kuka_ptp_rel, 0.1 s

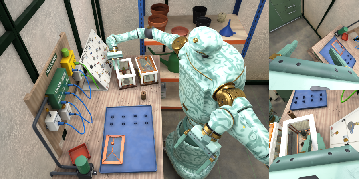R joints 65 77 -64 66 -78 104 -134, 456 -480 124, 12 73 -67, 99 -15 2, 19. L joints 20 85 31 128 125 -120 -88, 416 431 363, 63 9 -77, 27 -96 11, 110. Torso joints 296. Base. Camera 708 756 1154, -20 -67 -71, -94 34 -5

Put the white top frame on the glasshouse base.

R: PTP_REL {A1 0.01, A2 -0.05, A3 0.01, A4 -0.09, A5 -0.04, A6 0.05, A7 -0.05}
R: GRIP(0.1)
L: PTP_REL {A1 0.00, A2 0.08, A3 -0.06, A4 -0.01, A5 -0.05, A6 0.12, A7 -0.03}
